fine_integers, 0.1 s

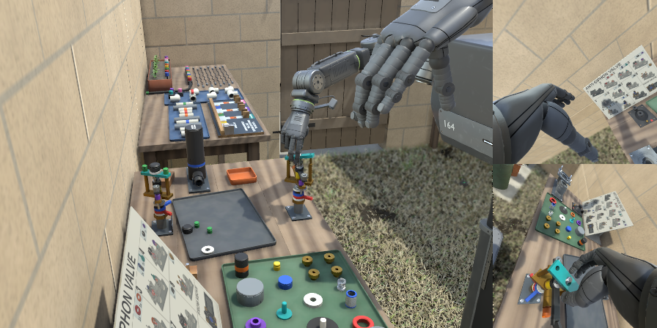R 359 -358 1038, 3 -14 -99, 62 78 -9, 33, tips 12 16 105, 20 62 106, 5 62 106, -9 33 54, -18 33 47. L 542 339 1389, 0 0 -100, -100 0 0, 81, tips 13 10 103, 18 -89 104, 3 -90 105, -11 -90 102, -24 -88 86. Base. Camera 814 705 1522, -25 -88 -40, -96 29 -3
35940,-35832,103797,9968,28926,-1874,3292,1224,1649,10500,2015,6184,10567,522,6218,10581,-855,3271,5397,-1837,3318,4748,54223,33887,138928,22200,-22208,-40,8060,1264,1033,10331,1774,-8902,10426,333,-8951,10525,-1054,-9012,10209,-2363,-8790,8573,0,0,0

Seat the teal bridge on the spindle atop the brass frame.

35820,-35774,103727,10212,29255,-1325,3270,1236,1633,10502,2010,6232,10564,518,6225,10578,-855,3371,5497,-1806,3314,4777,54211,33886,138936,22196,-22203,-29,8060,1264,1033,10331,1774,-8902,10426,333,-8951,10525,-1054,-9012,10209,-2363,-8790,8573,3,-9,0
